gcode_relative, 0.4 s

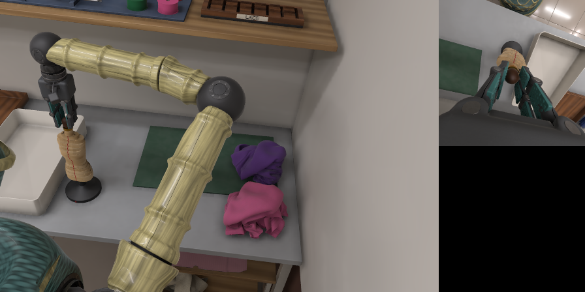R 614 122 326, 0 0 -100, -8 100 0, 25. Base. Camera -204 -415 1058, 74 6 -67, 15 -99 8

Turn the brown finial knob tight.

G91 G1 X-0.4 Y-0.4 Z-0.2 A0.0 B0.0 C-6.5 S17.5
